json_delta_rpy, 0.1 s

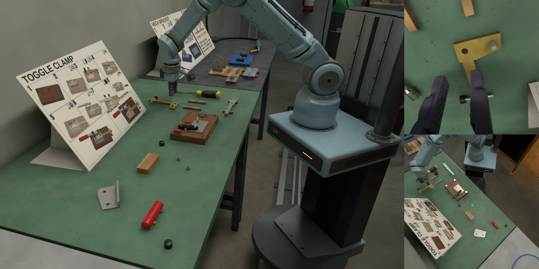R 483 -345 908, 2 -2 -100, 66 75 -1, 27. Base. Camera 823 767 1363, -34 -80 -49, -92 39 1

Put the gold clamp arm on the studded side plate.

{"arm": {"position": {"x": 4.0, "y": -2.3, "z": -3.0}}}
